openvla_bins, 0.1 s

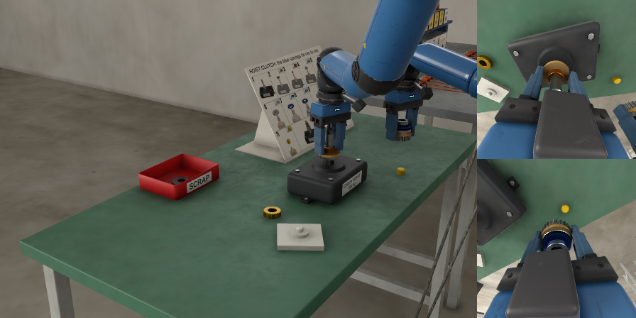R 433 -69 1545, 1 93 37, 86 -21 48, 57. L 235 -31 1504, 2 93 38, 86 -21 47, 52. Base. Camera 650, -1 -93 -37

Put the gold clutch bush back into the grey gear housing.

128 128 128 128 128 128 129 128 126 127 128 128 128 140 128 128 128
